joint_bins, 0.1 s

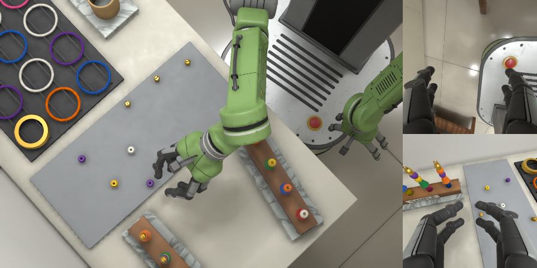R joints -30 -13 51 83 111 115 -85, 552 -69 882, 59 -24 -77, -38 -93 0, 23, tips 18 -19 147, 18 19 147, -18 19 147, -18 -20 147. L joints -8 -25 5 59 150 49 -81, 140 240 393, -2 20 -98, 0 -98 -20, 126, tips 18 74 147, 18 -74 147, -18 -74 147, -18 74 147. Torso joints 637. Base. Camera 589 38 2146, -11 -9 -99, -59 81 0

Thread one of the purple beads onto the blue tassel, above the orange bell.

135 133 122 124 134 119 132 46 128 128 128 128 128 128 128 128 128 128 128 128 128 128 128 128 128 128 128 255 128 128 128 128 128 128 128 128 128 128 128 128 128 128 128 128
